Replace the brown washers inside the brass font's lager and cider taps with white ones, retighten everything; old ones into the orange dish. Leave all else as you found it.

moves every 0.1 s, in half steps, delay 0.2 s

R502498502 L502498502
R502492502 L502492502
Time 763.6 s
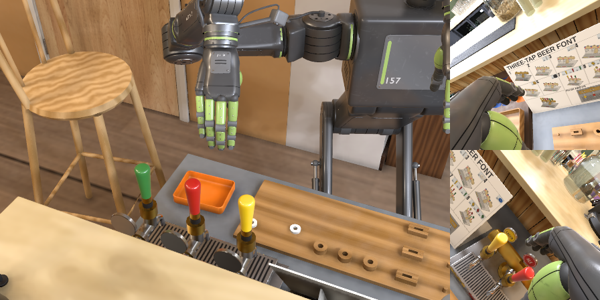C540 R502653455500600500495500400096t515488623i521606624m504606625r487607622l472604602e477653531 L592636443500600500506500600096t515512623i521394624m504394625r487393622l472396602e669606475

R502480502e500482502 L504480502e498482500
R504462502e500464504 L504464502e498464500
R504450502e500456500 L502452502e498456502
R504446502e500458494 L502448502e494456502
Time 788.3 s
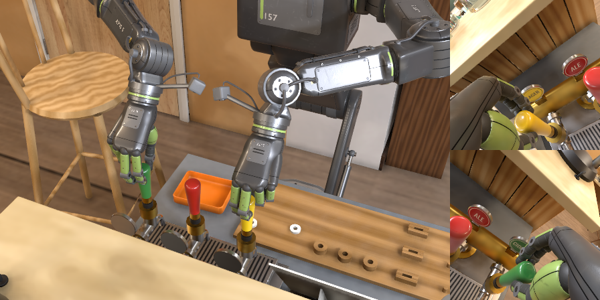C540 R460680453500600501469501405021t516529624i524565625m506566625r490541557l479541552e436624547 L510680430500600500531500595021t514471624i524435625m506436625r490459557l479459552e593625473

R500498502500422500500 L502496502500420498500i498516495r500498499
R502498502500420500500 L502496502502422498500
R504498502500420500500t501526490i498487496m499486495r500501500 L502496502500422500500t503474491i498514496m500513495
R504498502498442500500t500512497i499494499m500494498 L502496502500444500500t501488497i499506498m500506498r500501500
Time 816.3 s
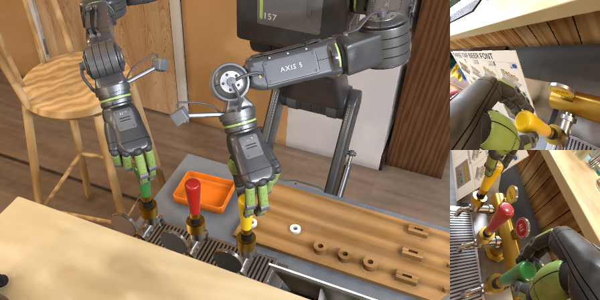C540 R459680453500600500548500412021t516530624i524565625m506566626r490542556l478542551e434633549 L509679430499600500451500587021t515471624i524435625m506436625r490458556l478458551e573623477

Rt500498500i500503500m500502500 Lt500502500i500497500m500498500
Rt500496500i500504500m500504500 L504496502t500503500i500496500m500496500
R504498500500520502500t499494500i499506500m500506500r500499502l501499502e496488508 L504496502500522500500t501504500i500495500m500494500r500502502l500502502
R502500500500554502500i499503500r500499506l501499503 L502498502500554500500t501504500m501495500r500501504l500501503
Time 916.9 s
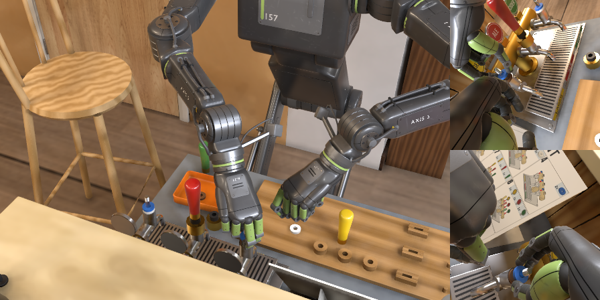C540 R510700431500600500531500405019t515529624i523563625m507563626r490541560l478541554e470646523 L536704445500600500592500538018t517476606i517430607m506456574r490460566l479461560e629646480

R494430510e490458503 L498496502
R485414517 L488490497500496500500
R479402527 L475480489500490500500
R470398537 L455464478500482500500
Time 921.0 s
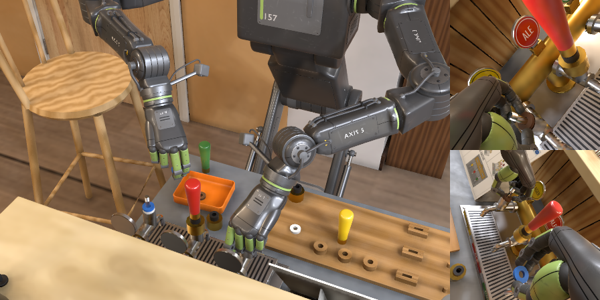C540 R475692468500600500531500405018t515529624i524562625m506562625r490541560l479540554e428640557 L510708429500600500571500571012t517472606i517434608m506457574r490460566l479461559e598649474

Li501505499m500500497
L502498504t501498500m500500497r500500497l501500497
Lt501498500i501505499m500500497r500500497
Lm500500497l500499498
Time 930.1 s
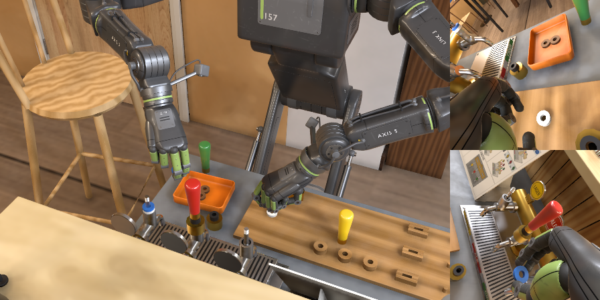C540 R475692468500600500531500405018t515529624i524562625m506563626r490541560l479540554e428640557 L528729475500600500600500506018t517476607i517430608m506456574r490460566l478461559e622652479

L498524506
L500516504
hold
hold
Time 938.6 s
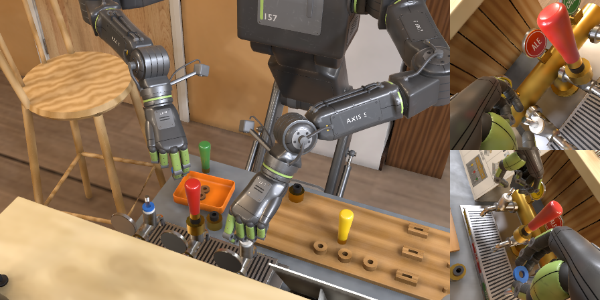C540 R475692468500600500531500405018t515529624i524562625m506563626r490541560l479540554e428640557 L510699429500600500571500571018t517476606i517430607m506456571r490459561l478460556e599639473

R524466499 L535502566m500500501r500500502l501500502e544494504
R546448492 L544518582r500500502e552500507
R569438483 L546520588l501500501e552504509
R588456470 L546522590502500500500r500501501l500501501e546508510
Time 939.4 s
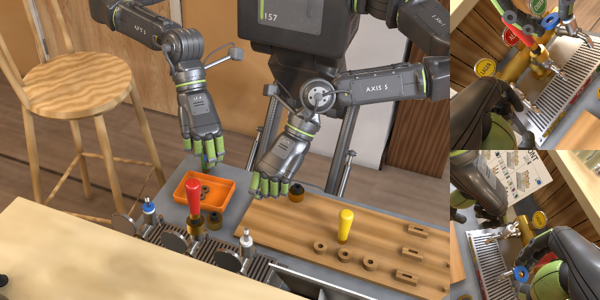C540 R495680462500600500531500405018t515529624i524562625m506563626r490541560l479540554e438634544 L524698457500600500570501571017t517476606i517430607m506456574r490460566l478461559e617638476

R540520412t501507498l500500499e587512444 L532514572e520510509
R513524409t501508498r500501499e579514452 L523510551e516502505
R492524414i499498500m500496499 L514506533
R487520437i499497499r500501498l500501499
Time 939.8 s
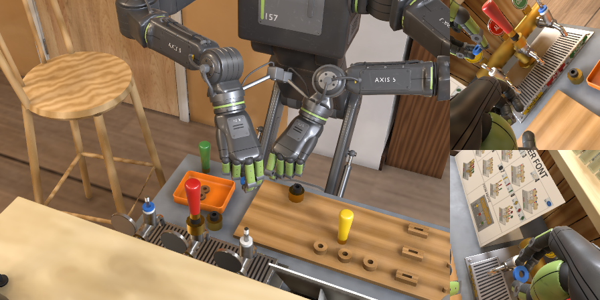C540 R511682446500600501531501405018t515529624i524563625m506563626r490541560l478540554e456635529 L532702475499600500570501571017t517476606i517430607m506456574r490460566l479461560e625641478

R490512463m499495498 L500500506
R493502484
Rt500506498
R496498504498500500500t500505499i500498500m500497499r500500501
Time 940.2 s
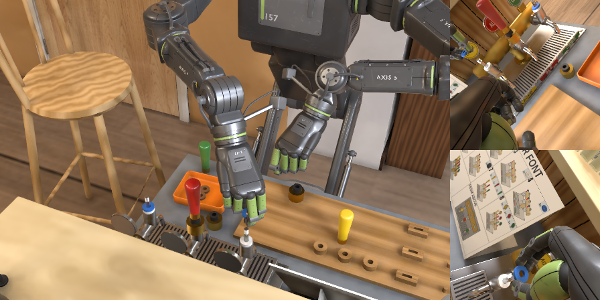C540 R511687431500600501531501405018t515530624i524563625m506563626r490542558l478541553e470639523 L534704478500600500570500571017t517476606i517430607m506456574r490460566l479461560e626641479

Rl501499501
hold
Rr500499501
hold
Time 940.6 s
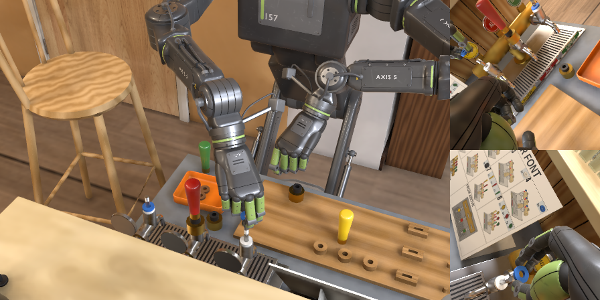C540 R510687430500600500531500405018t515530624i524563626m506563626r490542558l478541553e470639523 L534704479500600500571500571017t517476606i517430607m506456574r490460566l479461560e626641479

R498498504
L498500504
hold
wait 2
R500508504t499505499
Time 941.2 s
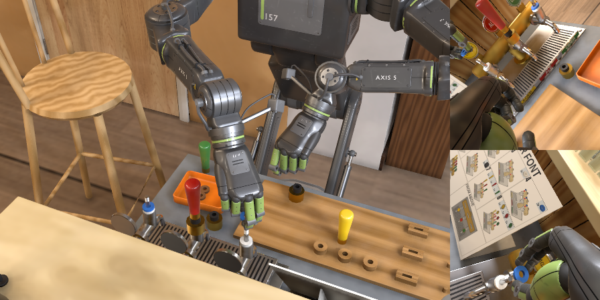C540 R510687430500600500531500405018t515530624i524563626m506563626r490541559l479540554e470639523 L534704479500600500570500571017t517476606i517430607m506456574r490460566l479461560e625642479

R500522504
R498528504
R498528504
R498522504
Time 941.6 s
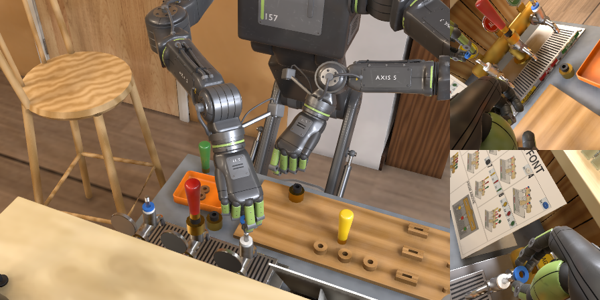C540 R510691430500600500531500405018t514529624i524562626m506563626r490541559l479540554e470640523 L534704479500600500571500571017t517476606i517430607m506456574r490460566l479461560e625642479

R498514504
R500508504
R500506504
R500502504
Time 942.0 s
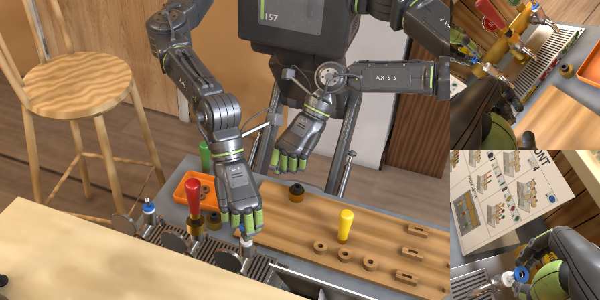C540 R510695431500600500531500405018t514529624i524562626m506563626r490541559l479540554e470643523 L534704479500600500571500571017t517476606i517430607m506456574r490460566l479461560e625642479

R500500504
hold
hold
R498512504
R498526504
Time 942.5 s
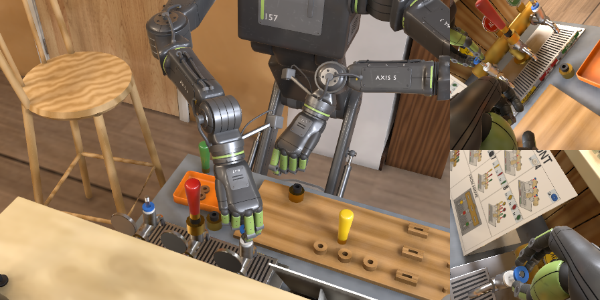C540 R510696431500600500531500405018t514529624i524562626m506563626r490541559l479540554e470644523 L534704479500600500571500571017t517476606i517430607m506456574r490460566l479461560e625642479

R500530502
R500526502t500504499i500499499m500498499
R500514504t500501500i500499500m500499500
R500502504t500499500i500501500m500501500
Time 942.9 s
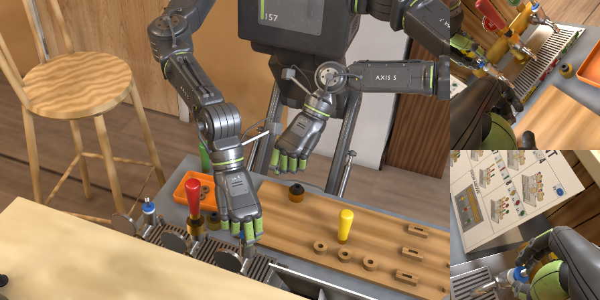C540 R510701431500600500531500405018t514529624i524562626m506563626r490541559l479540554e471647523 L534704479500600500571500571017t517476606i517430607m506456574r490460566l479461560e625642479

Rt500497500i500503500m500503500
R500494504t500495500i500506500m500505500
R500482504t500494500i500507500m500506500r500500502l500500502
R498466504t501497500r500498503l500500503
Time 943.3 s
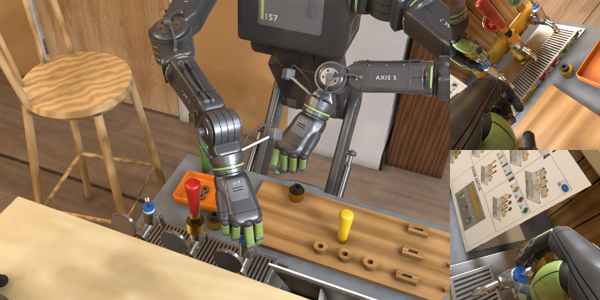C540 R510703431500600500531500405021t514528625i524564626m506565626r490541559l479540554e471648523 L534704479500600500571500571017t517476606i517430607m506456574r490460566l479461560e625642479

R498450504i500502500m500502499r500498504l500500503e498472496
R500440504e500464494
R500448504t500501500r500500502l500500502
R500464504r500500502 L500498502
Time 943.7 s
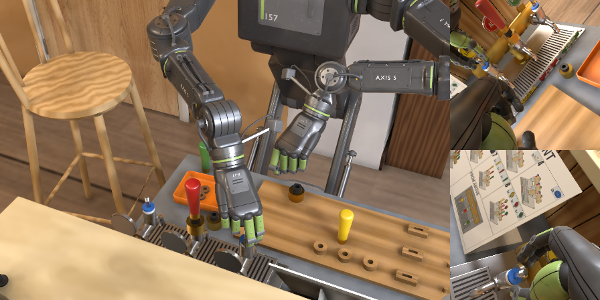C540 R510697431500600500531500405032t515523625i524570626m506570626r490540562l478540556e470645523 L534704479500600500571500571017t517476606i517430607m506456574r490460566l479461560e625642479

R500480504
Rr500501501
Rr500501501l501499501
hold
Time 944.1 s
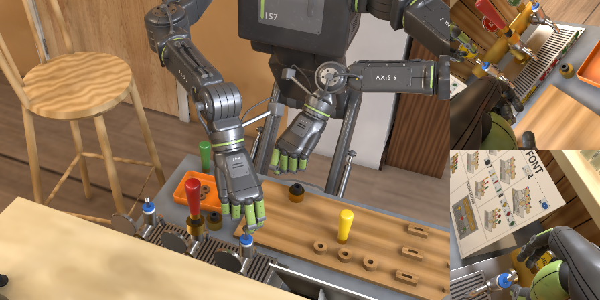C540 R510689431500600500531500405031t515524625i524570626m506570625r490539565l478540558e470640523 L534704479500600500571500571017t517476606i517430607m506456574r490460566l479461560e625641479

Li500500501
Lt500503504i500496506m500500504
Lt500512514i501485515m499496522
Lt502524517i503473516m498473543
Lt498531511i504474509m499448543
Lt498524503i506482501m500445525
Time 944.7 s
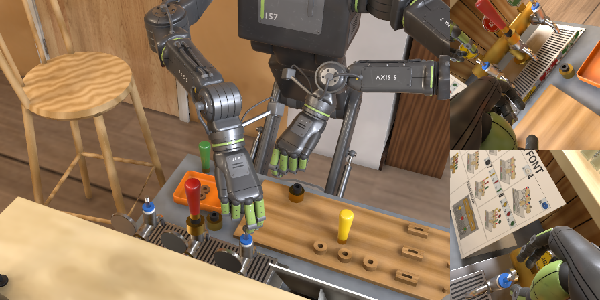C540 R510689431500600500531500405031t515524625i524570626m506570625r490540566l479539559e470640523 L534704478500600500571500571032t518483616i517419620m506455590r490460566l479461560e625641479

Lt497512500i504492499m502464507
Lt499504499m502484500
Li501499500m501495500
hold
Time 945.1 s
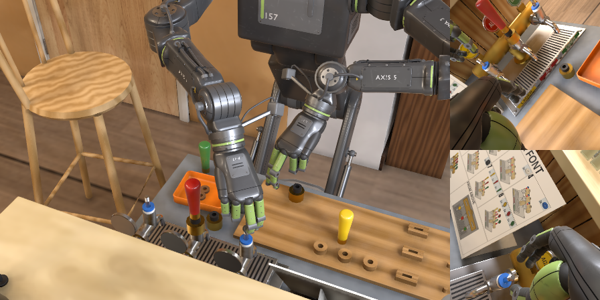C540 R510689431500600500531500405031t515524625i524570626m506570625r490540566l479539559e470640523 L534704478500600500571500571096t515512623i523395624m506397625r490460566l479461560e625641479

Lt500501500
Rt500495500i500504500m500504500 Lt500492502i500506501m500505500
R501498514500506500500t500491500i500508500m500508500 Lt500482502i500511501m500512500
R507496528500512500500 L500500504t500485501i500513501m500512500
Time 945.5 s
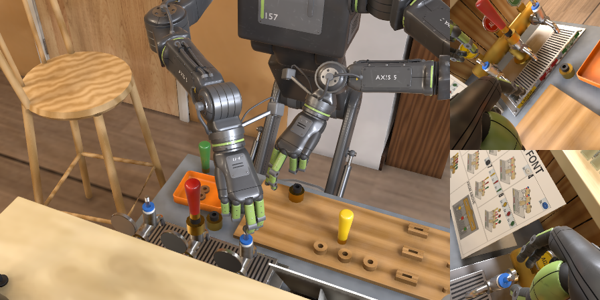C540 R510689431500600500531500405032t515524625i524570626m506570625r490540566l479539559e470640523 L534704478500600500571500571096t515512623i524395624m506394625r490460566l479461560e625641479

R512496549500522500500 L502504508500498500500t500490500i500512500m500512500
R517496567500532500500 L501506510500494500500t500490500i500511500m500512500
R520498577500538500500e465478516 L503508510500494500500t500494500i500510500m500512500
R522498579500540500500e479474511 L505510510500494500500t500496500i500504500m500510500
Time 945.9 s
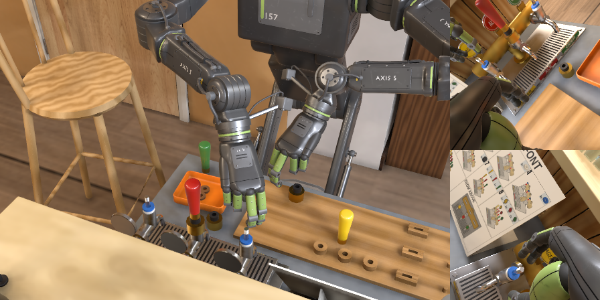C540 R512689438500600500519500402048t515515625i524578626m506578625r490540566l479539559e464639525 L535705479500600500570500572069t515494625i524411626m506409625r490460566l479461560e625642479

R516498575500540500500 L507514512500492500500t500497500i500504500m500505500
R508498573502540500500 L507518514500490500500i500504500m500503500
R493496566502538500500 L507518516500488500500t500497500
R477498559502538500500 L507520516498488498500t500499500i500501500m500502500
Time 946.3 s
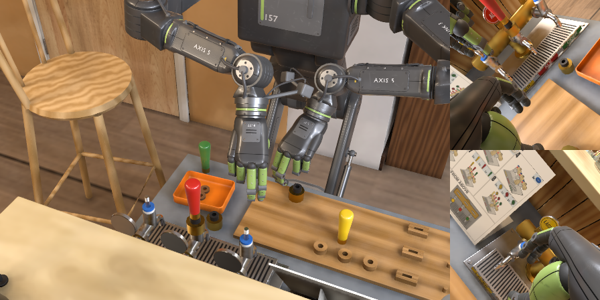C540 R516689455500600499489499401048t515515625i524578626m506578625r490540566l479539559e458634528 L536708481499600501565500576053t515488625i524419626m506421626r490460566l479461560e625645479

R457498550502540500500 L507520516498488498500t500494499i500503499m500503499r500500498l500500498
R444500543502540500500 L507520516500486500500t500499500i500501500m500501500r501500500l501500500
R440510535500540500500 L509522518500486500500m500499500r500500501l500500501
R444520529500538500500e483506511 L509522518500488500500i500499500l500500501
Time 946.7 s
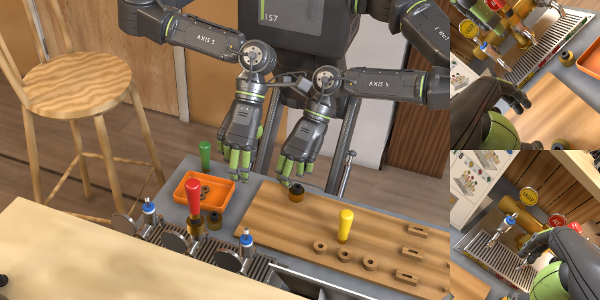C540 R509689466500600500461500408048t515515625i524578626m506578625r490540566l479539559e454633530 L538713484500600500558500582046t515484624i523423625m506423625r490460565l479461559e623649479

R455534522502538500500 L509520516500490500500
R467546516502538500500 L509518514500490500500
R477562511500538500500 L507516512500490500500
R484572507500538500500 L505514512500492500500
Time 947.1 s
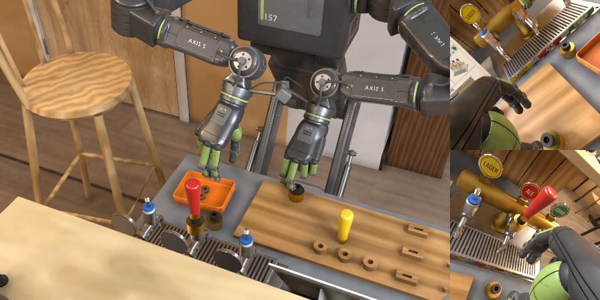C540 R498695471500600500436500424048t515515625i524578626m506578625r490540566l479539559e450635533 L540717488500600500550500586048t515485625i524422625m506422625r490460566l479461560e622654479

R488578507500538500500 L505512512500492500500
R490576505500538502500e531548488 L503510510500494500500
R492572506500536502500e535546488 L504506508498496500500
R492566506500534500500e530542492 L504504508500496498500
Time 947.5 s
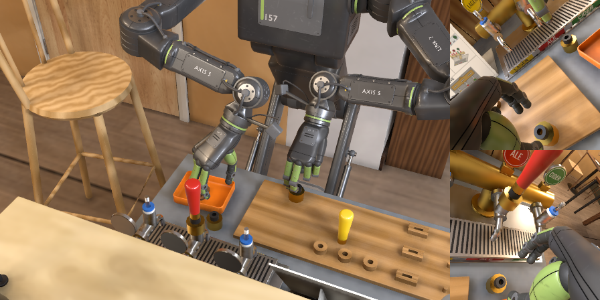C540 R494712473500600500416500445048t515515625i524578626m506578625r490540566l479539559e454646531 L541721490499600501544500590048t515485625i524422625m506422625r490460566l479461560e621657479

R492548506500526500500 L502504506
R494528504498514500500 L500500504500498500500
R498512502498506500500
R500502502500502500500
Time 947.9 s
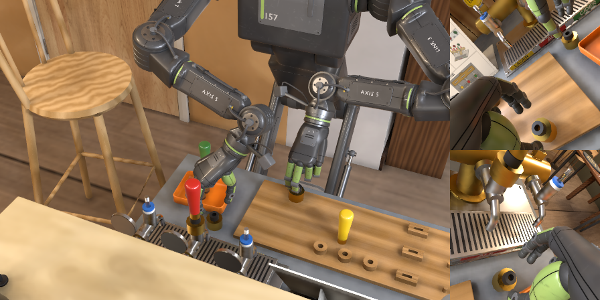C540 R493724473500600500406500465048t515515625i524578626m506578625r490540566l479539559e460654529 L542722491500600501542499591048t515485625i524422625m506422625r490460566l479461560e620659480

hold
hold
R500510504 L498512502
R500524504 L498526502
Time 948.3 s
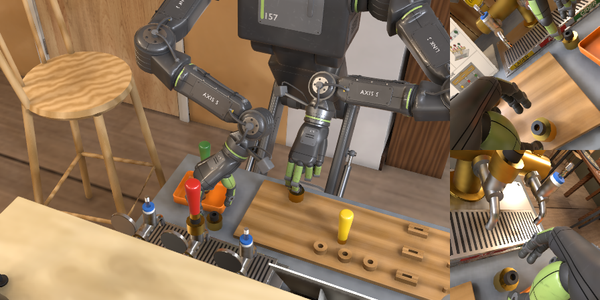C540 R493725473500600500406500467048t515515625i524578626m506578625r490540566l479539559e461656529 L542722491500600501542500591048t515485625i524422625m506422625r490460566l479461560e620659480

R500536502 L500538504e494514504
R500542502 L500542502
R498538502 L500536502
R498528504t500508500i500493500m500494500 L500526502t500493500i500506500m500506500
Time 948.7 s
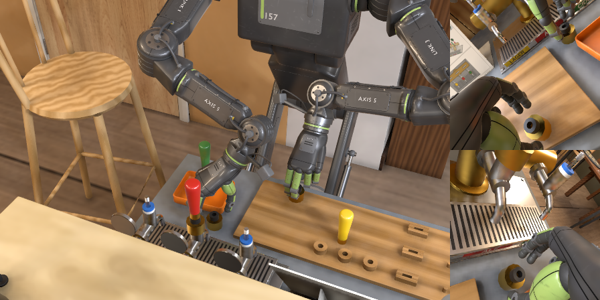C540 R493732473500600500406500467048t515515625i524578626m506578625r490540566l479539559e462658530 L542729491500600500542500591048t515485625i524422625m506422625r490460566l479461560e619661480

R498512502t500513500i500488500m500488500 L498514504t500487500i500512500m500512500
Rt500505500i500495500m500495500 Lt500491500i500508500m500508500
Rt501508498i499497499m500497499r500500499 Lt500492498m500503499r500500499l500500499
Rt502519495i498492498m500493497r500500497l500500498 Lt501481495i499506498m500507497r500500497l501500497
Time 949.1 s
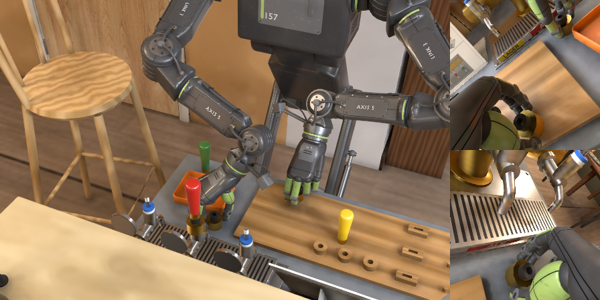C540 R493737473500600500406500467033t515523625i524570626m506571625r490540566l479539559e463662530 L542734491500600501542500591033t515478625i524430625m506430626r490460566l479461560e619664481

Rt503529490i498486496m500487495 Lt503471490i498512497m500513495
Rt502528490i498485496r500500497l501500497 Lt503472490i498513496m500514494r500500497l501499497
Rt502529490i498483495m500485495r500500497 L500496502t503471490i498516496m499517494r500500497l501500497
R500494504r500500497l501501498 Ll501500498
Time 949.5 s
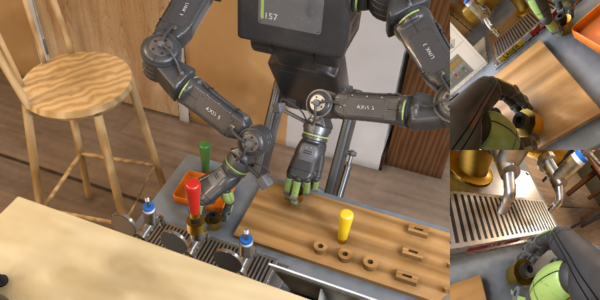C540 R493737473500600500406500467030t516526624i524570625m506571625r490540563l479539557e463662530 L542734491500600501542500591030t515474624i523430625m506429625r490460563l479461557e618664481

R500486502r500500497l500500498 L500488502r500500497l500500498
R500476502i498484496r500500497l500500498 L500476502l500500498
R498458502500496500500 L500458502r500499497l500500498
R492442502500492500500r500501498l500501498e478464499 L498440502500498500500e499470488
